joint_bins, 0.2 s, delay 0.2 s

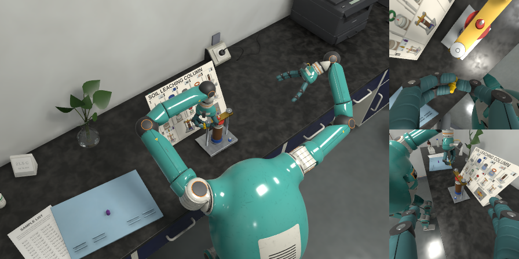R joints 46 85 25 83 137 -108 38, 417 -379 1145, 9 83 -55, 100 -8 4, 126, tips 0 -75 146, 12 74 147, -12 74 147. L joints 129 49 -69 101 -68 99 -45, 432 29 1040, 0 0 -100, -63 -78 0, 3, tips 0 12 129, 12 -5 130, -12 -12 131. Torso joints 398. Base. Camera -676 599 2467, 59 -28 -76, -40 -92 2

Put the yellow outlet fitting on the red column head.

128 128 128 128 128 128 128 255 128 128 128 128 128 128 128 128 128 130 107 126 98 122 129 110 0 128 128 128 128 128 128 128 128 128 128 128 128 128
